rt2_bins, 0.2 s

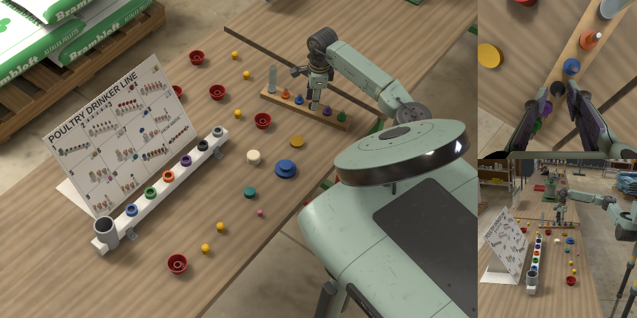R 709 -326 57, 0 0 -100, 82 -57 0, 34. Base. Camera -265 661 1528, 50 -35 -79, -58 -82 0

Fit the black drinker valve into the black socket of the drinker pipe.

0 128 128 125 128 128 128 182 128 128 128
